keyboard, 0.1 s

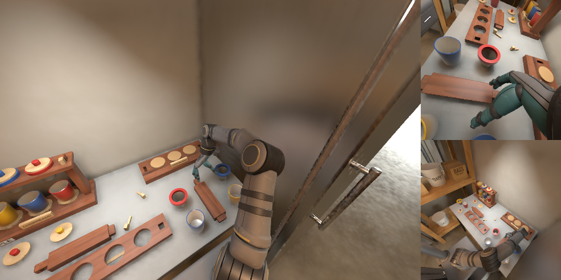R -18 605 493, 40 89 -23, -92 37 -14, 76, tips 13 -5 105, 20 84 106, 6 84 105. Base. Camera 711, 0 62 78, 100 0 0

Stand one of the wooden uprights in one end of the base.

> d3 f5 s8 k2 q3 j2
